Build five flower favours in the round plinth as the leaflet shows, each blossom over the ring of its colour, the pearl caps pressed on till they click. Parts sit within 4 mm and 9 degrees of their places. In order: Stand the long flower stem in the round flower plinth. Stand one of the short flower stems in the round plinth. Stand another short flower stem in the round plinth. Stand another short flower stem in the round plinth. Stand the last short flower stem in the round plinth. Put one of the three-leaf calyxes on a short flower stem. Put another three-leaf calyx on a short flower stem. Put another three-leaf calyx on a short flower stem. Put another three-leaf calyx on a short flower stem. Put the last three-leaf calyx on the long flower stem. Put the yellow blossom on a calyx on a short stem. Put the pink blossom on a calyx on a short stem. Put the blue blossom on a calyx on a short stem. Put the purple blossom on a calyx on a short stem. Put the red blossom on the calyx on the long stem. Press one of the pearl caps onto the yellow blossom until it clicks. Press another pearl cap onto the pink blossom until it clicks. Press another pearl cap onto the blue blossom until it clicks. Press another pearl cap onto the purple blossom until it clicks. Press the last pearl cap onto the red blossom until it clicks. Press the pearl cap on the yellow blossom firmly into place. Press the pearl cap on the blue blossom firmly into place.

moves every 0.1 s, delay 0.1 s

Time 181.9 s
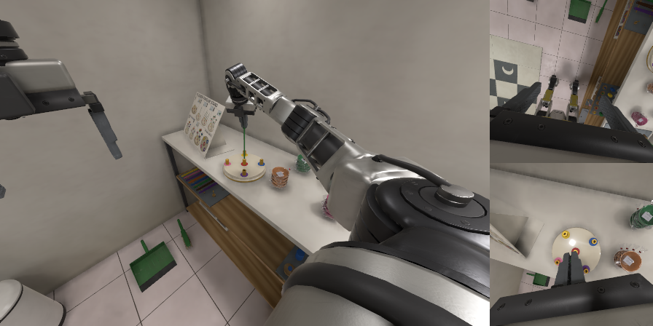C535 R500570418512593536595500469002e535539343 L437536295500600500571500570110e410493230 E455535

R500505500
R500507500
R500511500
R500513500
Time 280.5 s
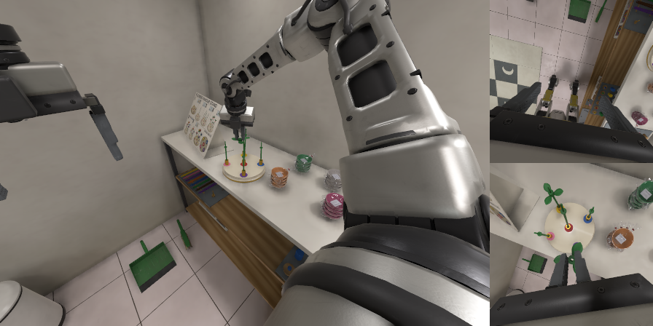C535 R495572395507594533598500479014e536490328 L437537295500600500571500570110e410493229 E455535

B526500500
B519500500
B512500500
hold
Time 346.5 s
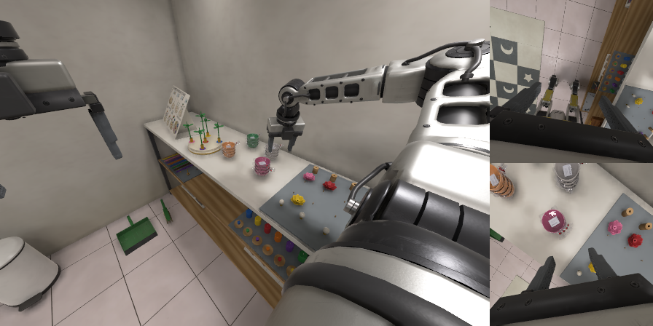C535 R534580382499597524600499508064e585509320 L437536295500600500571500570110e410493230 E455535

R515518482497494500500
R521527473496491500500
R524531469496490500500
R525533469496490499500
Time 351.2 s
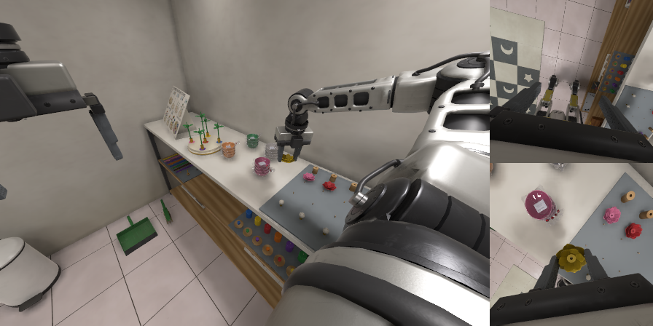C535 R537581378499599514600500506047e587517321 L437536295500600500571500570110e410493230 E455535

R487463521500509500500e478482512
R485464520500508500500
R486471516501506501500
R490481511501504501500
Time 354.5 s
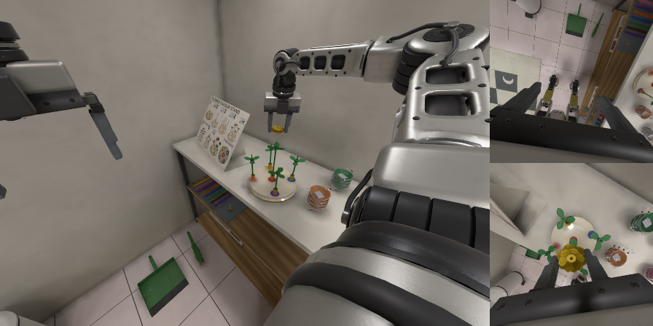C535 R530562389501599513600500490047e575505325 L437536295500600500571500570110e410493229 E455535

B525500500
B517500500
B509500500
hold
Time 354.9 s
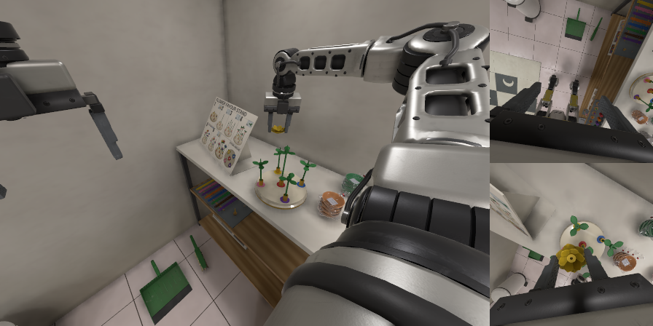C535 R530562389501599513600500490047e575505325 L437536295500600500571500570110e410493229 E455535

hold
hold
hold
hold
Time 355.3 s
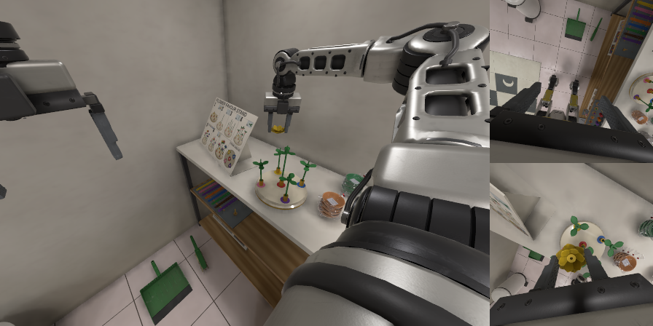C535 R530562389501599514600500490047e575505326 L437536295500600500571500570110e410493230 E455535

R497506506500503500500
R493514512500506500500
R489522518500509500500
R487526521501511500500
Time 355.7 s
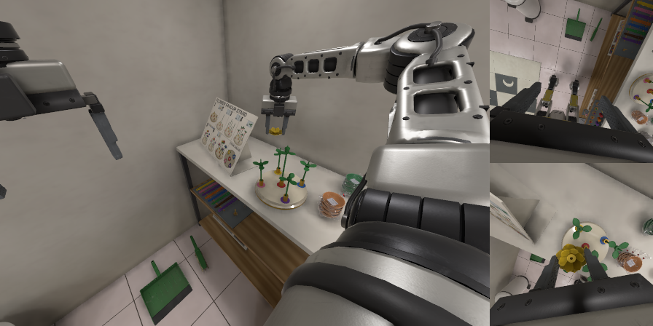C535 R527568394503599513598500482047e568505329 L437536295500600500571500570110e410493230 E455535

R490524516501509500500
R494520510501505501500
R498515505501502501500
R500510501500501500500
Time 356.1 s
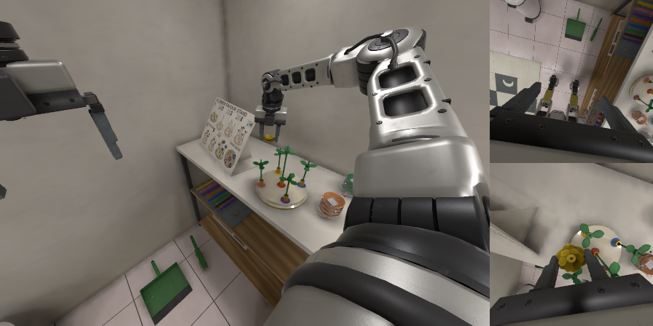C535 R524577399503599514596500473047e561507333 L437536295500600500571500570110e410493230 E455535

R500507499
R499505500
R500503500
R500501500
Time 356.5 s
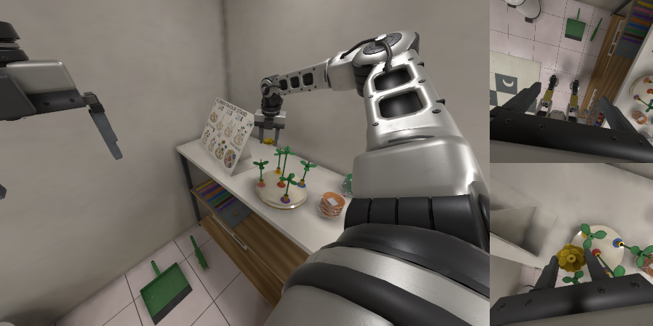C535 R524580399504599513596500473047e561507334 L437536295500600500571500570110e410493230 E455535

hold
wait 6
R501500499
hold
hold
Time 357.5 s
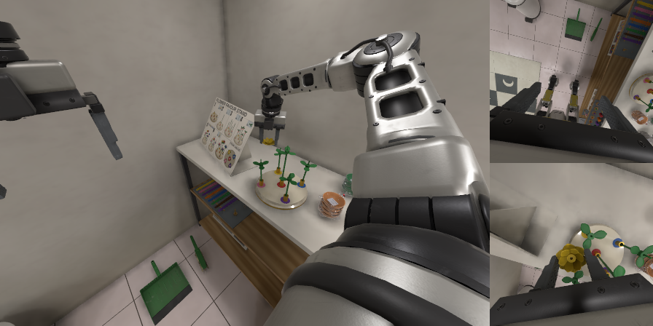C535 R524580399504599513596500473047e561507333 L437536295500600500571500570110e410493230 E455535

hold
R510501502
R519501503
R525501504
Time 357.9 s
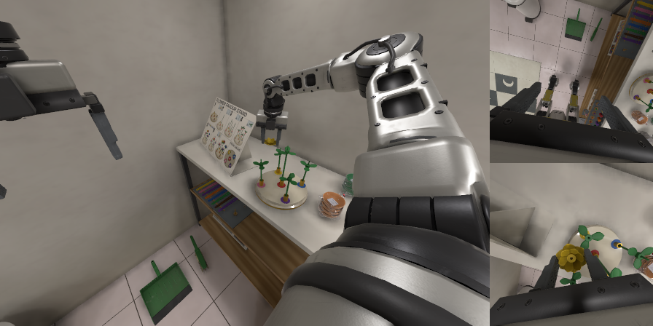C535 R528580399504599513596500473047e564508333 L437536295500600500571500570110e410493230 E455535

R525502504
R521505504
R515507503
R508507501
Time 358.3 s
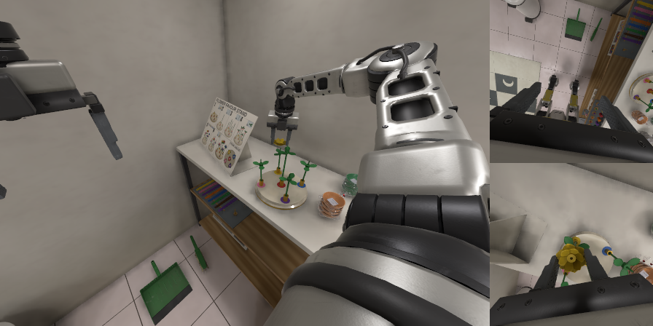C535 R537582401504599513596500473047e569511332 L437536295500600500571500570110e410493230 E455535

R502506500
R499505500
R499504500
R500504500
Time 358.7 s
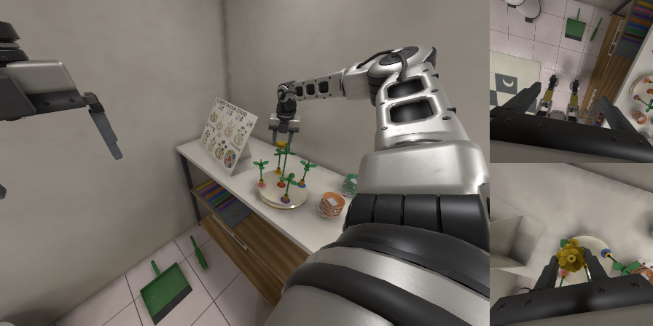C535 R538584401504599513596500473047e569512332 L437536295500600500571500570110e410493230 E455535

R500505500
R500507499
R501508498
R502509497
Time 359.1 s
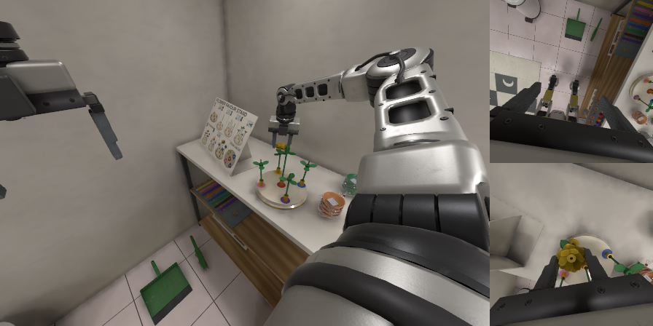C535 R538587400504599513596500473047e569513332 L437536295500600500571500570110e410493230 E455535

R502508497
R501506497
hold
hold
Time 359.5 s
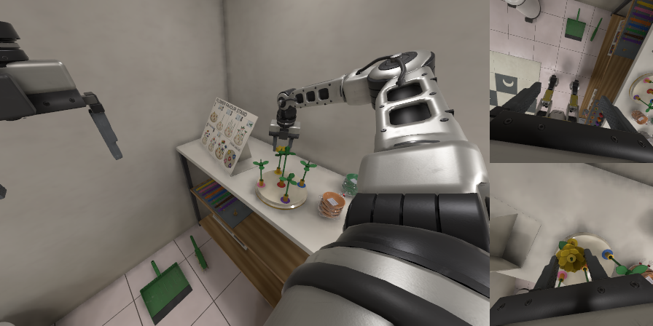C535 R538590399504599513596500473047e570513332 L437536295500600500571500570110e410493230 E455535

hold
R500501500500500500516
hold
hold
hold
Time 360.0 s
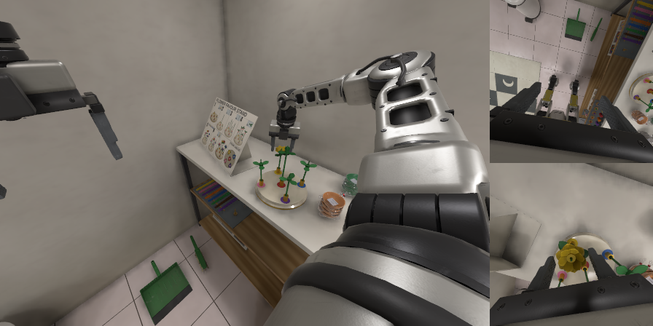C535 R538590399504599513596500473063e570513332 L437536295500600500571500570110e410493230 E455535

R500494500
R500484500
R506478497e511498493
R518480491501501500500e525508488
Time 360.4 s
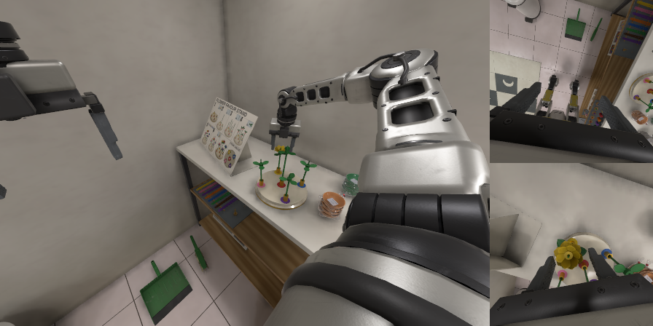C535 R539585399504599514596500473063e572513330 L437536295500600500571500570110e410493229 E455535

R526484487e533516484
R525490487501501499500e528514484
R523495488e520503485
R523498487500501499500e515490483
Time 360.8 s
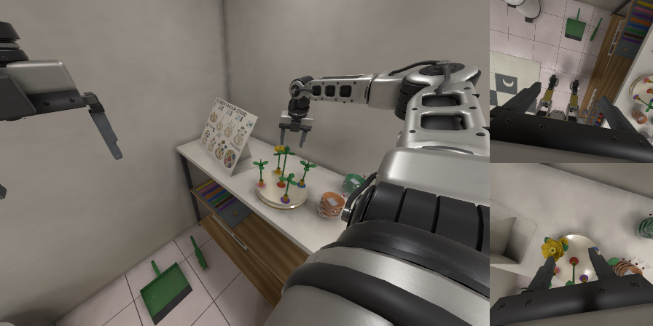C535 R549579394504599515596500472063e584517323 L437536295500600500571500570110e409493230 E455535

R525498486e512481481
R532498483501501499500
R537499480502502499500
R532500482501502500500
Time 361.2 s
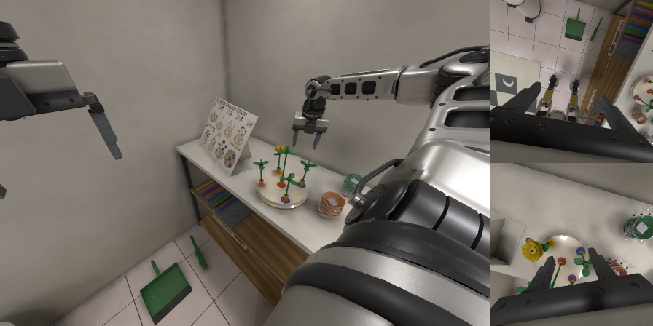C535 R561578387506598517595500470063e590507313 L437536295500600500571500570110e410493230 E455535

R522501488500501500500
R511501495
hold
hold
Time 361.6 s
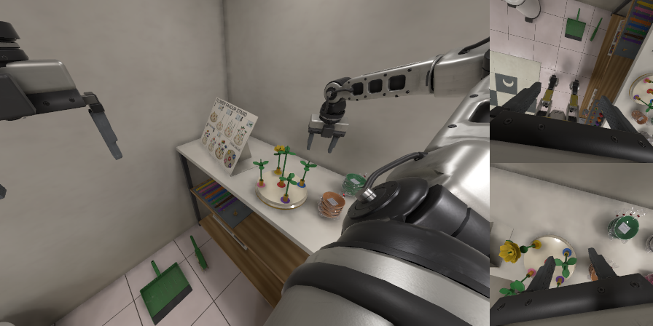C535 R569578383506598518595500469063e592504308 L437536295500600500571500570110e410493230 E455535

hold
B497500500
B490500500
B481500500
B471500500
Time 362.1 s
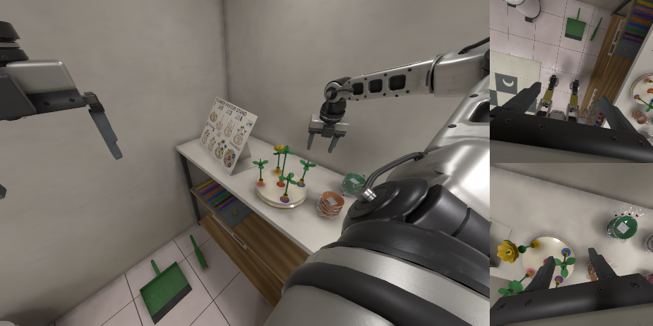C535 R570579383506598517595500469063e593504307 L437536295500600500571500570110e411493228 E455535

R501499499 B462500500
B454500500
B447500499
B441500499
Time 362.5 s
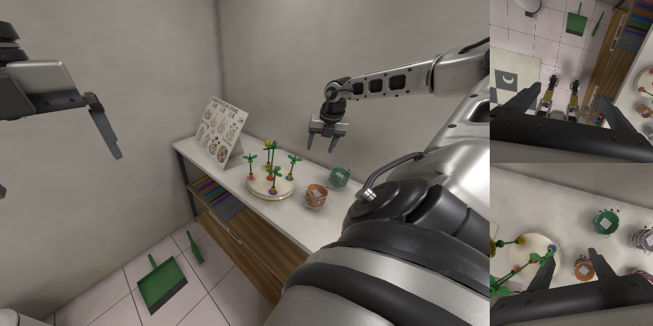C535 R570578383506598517595500469063e594504306 L437536295500600500571500570110e412493227 E455535

B437500500
B435500500
B434500500
B433500500
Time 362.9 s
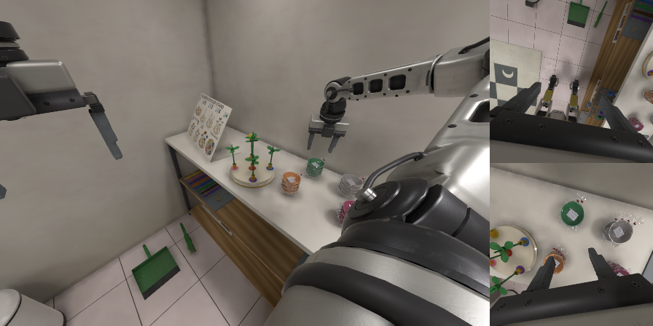C535 R569578383506598517595500469063e594504306 L437536295500600500571500570110e412493227 E455535

B435500499
B438500499
B443500500
B449500500
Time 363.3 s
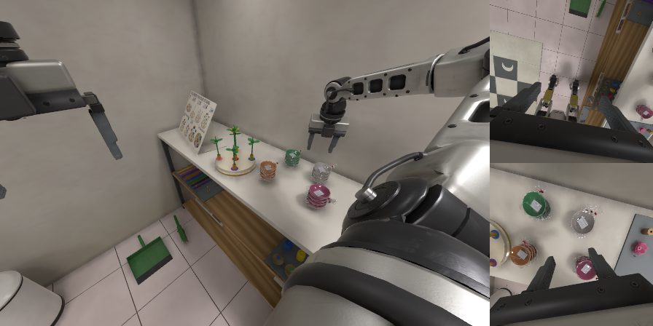C535 R569578383506598518595500469063e594504307 L437536295500600500571500570110e412493227 E455535

B456500500
B464500500
B473500500
B482500500
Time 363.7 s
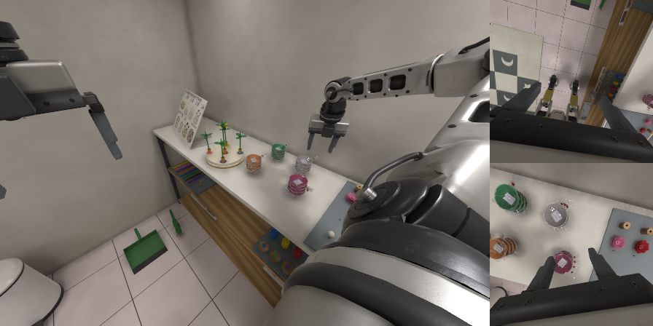C535 R569578383506598518595500469063e592504308 L437536295500600500571500570110e410493229 E455535

B492500500
hold
hold
R507505497 B499500500
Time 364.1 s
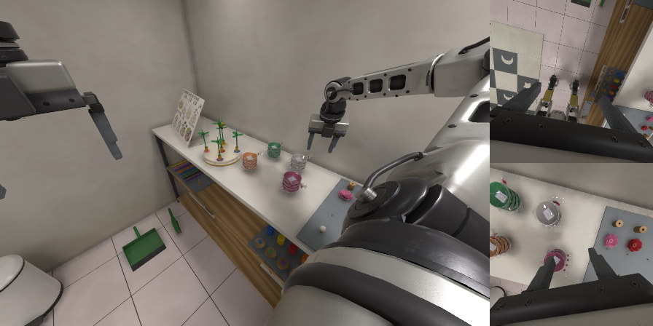C535 R569578383506598518595500469063e592504309 L437536295500600500571500570110e410493229 E455535

R516511492501501500500
R524517487502501500500
R530522485502501499500
R533526483501502499500
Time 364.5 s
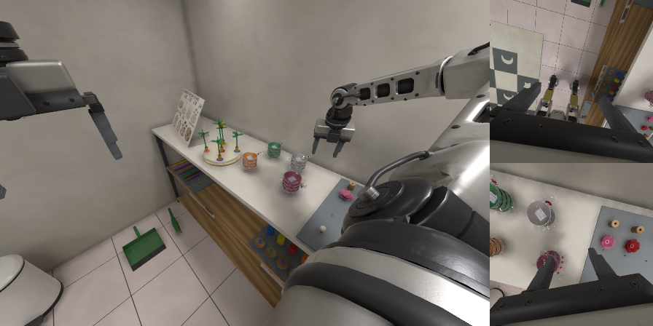C535 R577584379506598519595500468063e594503304 L437536295500600500571500570110e410493230 E455535

R535526483501502499500
R533526484502502499500
R530526485
R527527486501501499500
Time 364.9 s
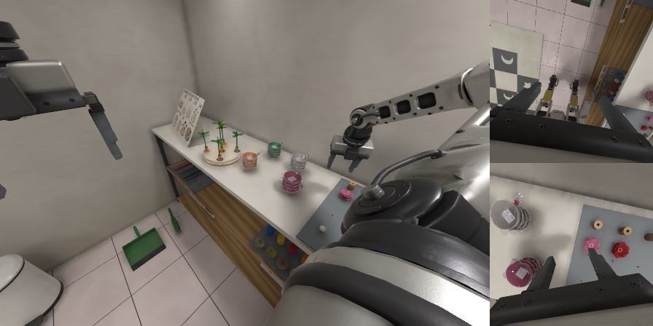C535 R592596371508597521594500465063e596503300 L437536295500600500571500570110e410493230 E455535

R523527488
R516524492501501500500
R509520496
R503515498
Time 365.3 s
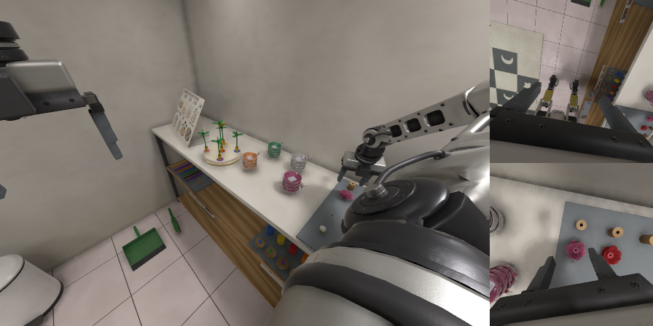C535 R601607367509597522593500464063e597506301 L437536295500600500571500570110e410493230 E455535

R501511499
R500507500
R500505500
R500503500
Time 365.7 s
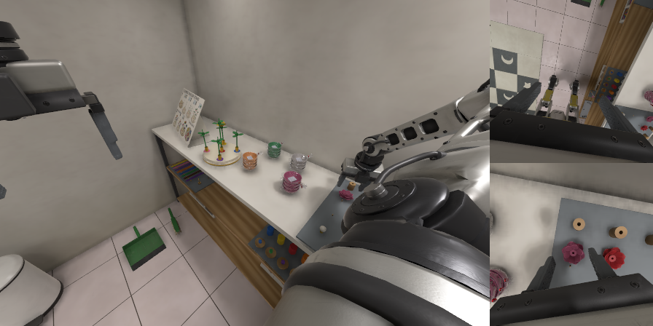C535 R601612367508597522593500464063e597508303 L437536295500600500571500570110e410493230 E455535

R500502500
hold
hold
hold
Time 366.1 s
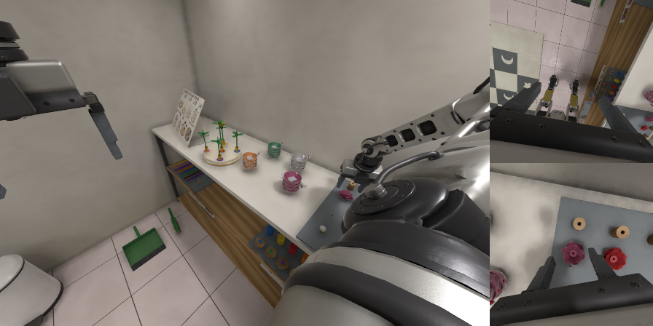C535 R601612367509597522593500464063e597508303 L437536295500600500571500570110e410493230 E455535

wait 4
R500509499
R500518498
R500522498
R501520499e500512507
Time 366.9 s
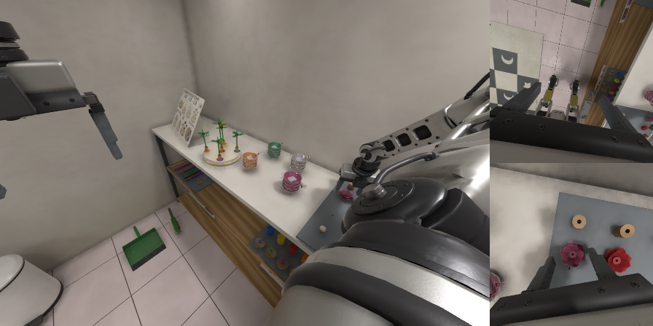C535 R601619366509597522593500464063e597511306 L437536295500600500571500570110e410493230 E455535

R500512500e501509504
R500505500
hold
hold
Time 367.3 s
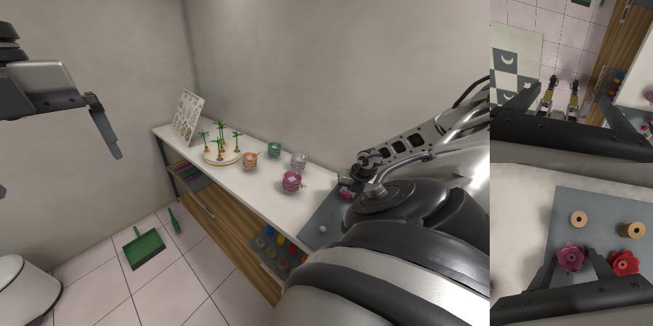C535 R601622366509597522593500464063e597514307 L437536295500600500571500570110e410493230 E455535

R500500500500500500460
R500500500500500500460
R500500500500500500460
R500500500500500500490
R500498500500500500490
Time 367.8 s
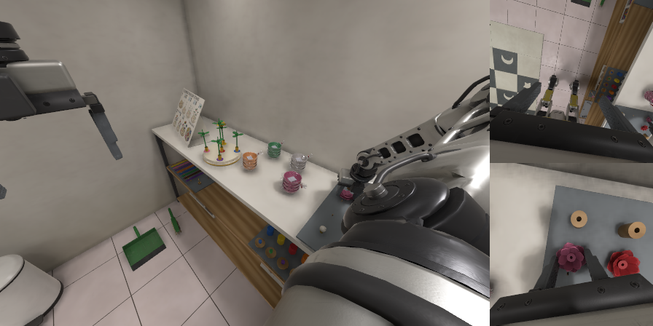C535 R601622366509597522593500464047e597514307 L437536295500600500571500570110e410493230 E455535

R499489500500500500490
R496478500500501500500
R488467500500503500500
R478461501500506500500
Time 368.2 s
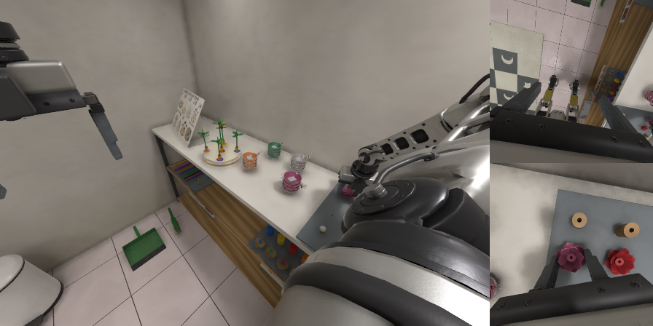C535 R600615366509597522593500463047e597508304 L437536295500600500571500570110e410493230 E455535

R468462502500509500500
R461467503500510500500e492483498
R457473503500511500500
R454476503500512500500
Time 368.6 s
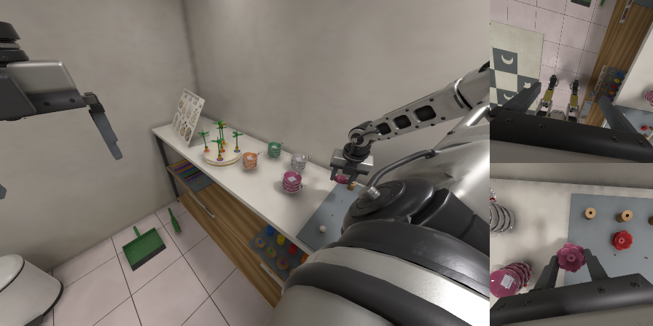C535 R585600367512597521587500450047e593499302 L437536295500600500571500570110e410493230 E455535

R453479503499512500500
R452480503500513501500
R451481502500513501500
R451481502500513500500
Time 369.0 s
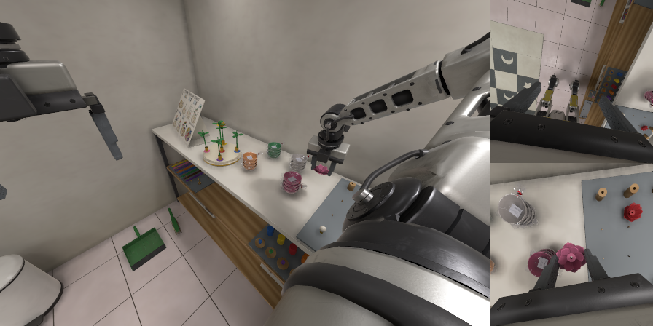C535 R564590368516597519576500435047e588498308 L437536295500600500571500570110e410493230 E455535

R452481503500513500500
R452481503500512501500
R451480503500512501500e480508524
R451480504500513501500e471499524
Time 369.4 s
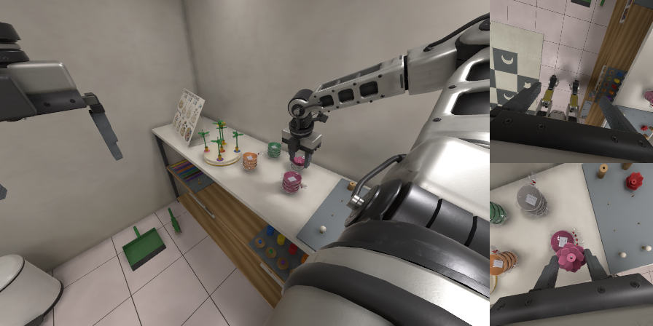C535 R543581369520597515562499421047e581502319 L437536295500600500571500570110e410493230 E455535

R451480504500513501500
R451479503501512501500
R452480502501512501500
R455482503500511501500
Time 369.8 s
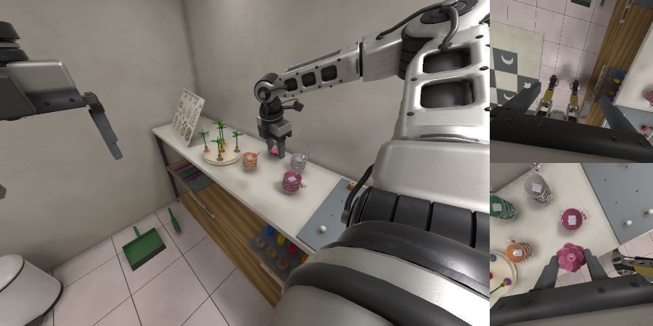C535 R522572371522597511545500411047e563496326 L437536295500600500571500570110e410493230 E455535

R464487502500508501500
R476491501500505501500
R488495501
R497498501500501500500
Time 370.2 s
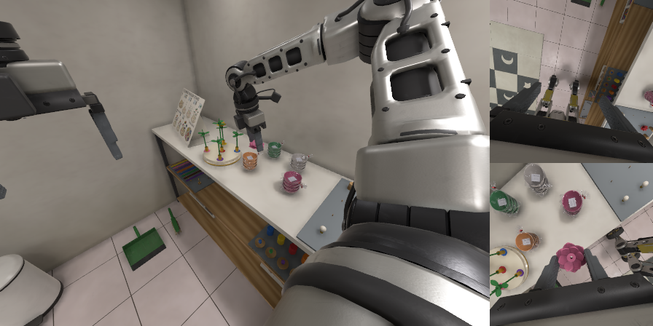C535 R508567371523597508535500406047e552492328 L437536295500600500571500570110e410493230 E455535

hold
hold
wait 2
B503500500
B510500500
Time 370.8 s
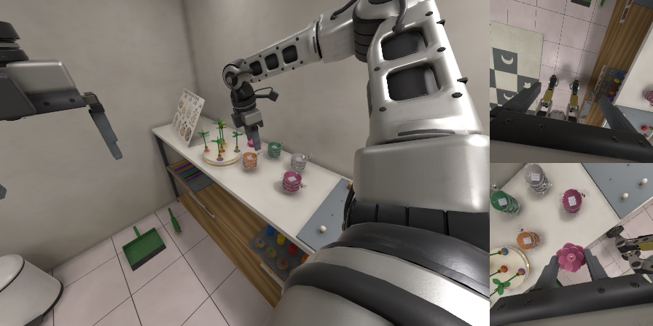C535 R508567371523597508534499406047e551492328 L437536295500600500571500570110e409493230 E455535

B521500500
B531500500
B541500500
B549500500
